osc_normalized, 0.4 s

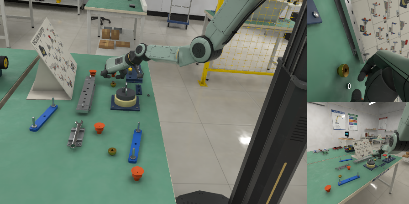R 638 -364 826, 22 -56 -80, 95 31 5, 12, tips 22 34 128, 24 78 130, 8 52 89, -13 48 79. Base. Camera 316 927 1432, 6 -87 -48, -98 -13 11

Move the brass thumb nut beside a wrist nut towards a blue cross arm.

[0.001, -0.002, 0.096, 0.000, 0.000, 0.000, 0.79, 0.000, 0.000, 0.000, 0.000, 0.000, 0.000, 0.000, 0.000, 0.000, 0.000, 0.000, 0.000, 0.000, 0.000, 0.000]
